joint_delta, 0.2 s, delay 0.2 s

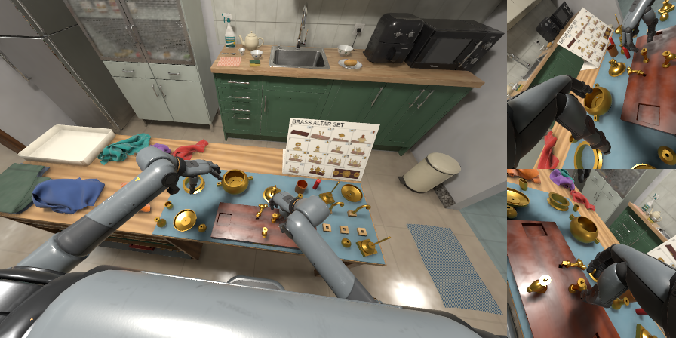R joints -10 23 -40 121 7 -62 13, 407 -58 125, -4 5 -100, 85 53 -1, 36, tips 17 21 123, 26 73 125, 6 73 125, -13 40 65. L joints -7 53 -14 129 55 -61 -11, 455 233 215, 1 0 -100, -70 71 0, 96, tips 17 13 122, 29 -106 123, 6 -107 125, -18 -107 121. Torso joints 806. Base. Camera 124 8 773, 60 7 -80, 11 -99 0

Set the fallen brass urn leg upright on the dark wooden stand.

R504500502504511492499499t500500500i500500500m500500500r500500501 B500500500
